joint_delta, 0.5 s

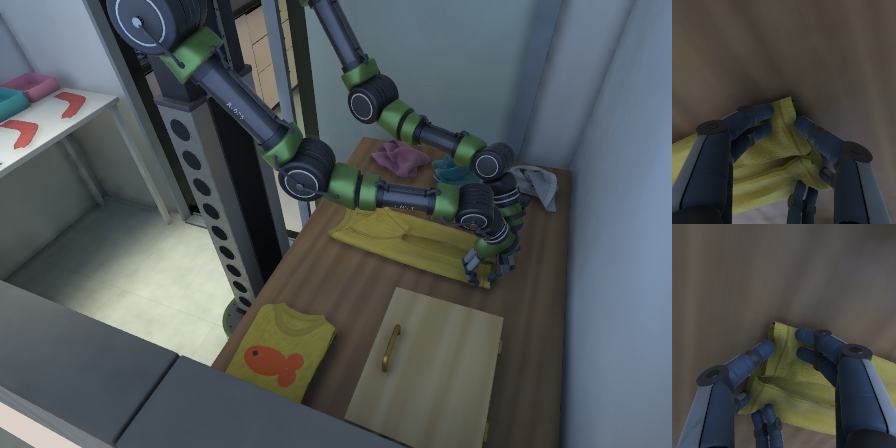R joints -16 29 57 11 -50 162, 662 -34 19, -5 -2 -100, -86 -50 5, 23, tips 0 -19 144, 12 20 146, -12 21 146. L joints -13 26 61 13 -52 157, 661 73 19, -4 3 -100, 86 -50 -5, 23, tips 0 20 144, 12 -20 146, -12 -20 146. Torso joints 674. Base. Camera 704 -719 813, -39 61 -69, 87 48 -7

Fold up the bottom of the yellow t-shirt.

R499483526498491504477t500522491i500480493m500481493 L499485523497492503477t500477492i500521494m500521495 B500500500
